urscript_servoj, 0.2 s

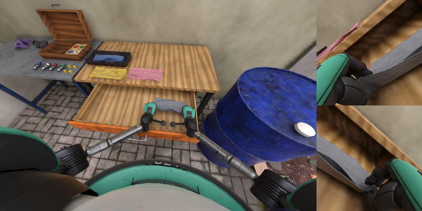R joints 14 26 -52 79 -49 -39 93, 503 -124 702, 45 -1 -89, 89 1 45, 2, tips 13 42 123, 22 57 125, 4 61 125, -13 58 122, -28 59 110. L joints 15 22 -53 78 -49 -39 92, 504 93 704, 45 -2 -89, -89 1 -45, 1, tips 15 -42 122, 22 -58 125, 4 -58 125, -12 -57 121, -28 -58 109. Torso joints 320. Base. Head 7 53. Camera 96 9 1365, 56 7 -83, 12 -99 -1
servoj([0.2464, 0.4456, -0.9133, 1.3855, -0.8526, -0.6740, 1.6162]) # right
rq_move(250) # right
set_thumb([0.013, 0.042, 0.123]) # right
set_index([0.022, 0.057, 0.125]) # right
set_middle([0.004, 0.061, 0.125]) # right
set_ring([-0.013, 0.058, 0.122]) # right
set_little([-0.028, 0.059, 0.110]) # right
servoj([0.2597, 0.3863, -0.9249, 1.3626, -0.8575, -0.6808, 1.6014]) # left
rq_move(252) # left
set_thumb([0.015, -0.042, 0.122]) # left
set_index([0.022, -0.058, 0.125]) # left
set_middle([0.004, -0.058, 0.125]) # left
set_ring([-0.012, -0.057, 0.121]) # left
set_little([-0.028, -0.058, 0.109]) # left
set_torso([0.320])
set_base([0.000, 0.000, 0.0000])
set_head([0.1204, 0.9211])

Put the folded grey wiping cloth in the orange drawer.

servoj([0.2381, 0.4544, -0.9125, 1.4051, -0.8482, -0.6816, 1.6104]) # right
rq_move(200) # right
set_thumb([0.016, 0.025, 0.125]) # right
set_index([0.020, 0.066, 0.125]) # right
set_middle([0.004, 0.064, 0.125]) # right
set_ring([-0.013, 0.065, 0.122]) # right
set_little([-0.027, 0.065, 0.110]) # right
servoj([0.2612, 0.4054, -0.9449, 1.3864, -0.8465, -0.6997, 1.6077]) # left
rq_move(199) # left
set_thumb([0.014, -0.026, 0.124]) # left
set_index([0.020, -0.065, 0.125]) # left
set_middle([0.005, -0.066, 0.125]) # left
set_ring([-0.012, -0.065, 0.121]) # left
set_little([-0.028, -0.066, 0.109]) # left
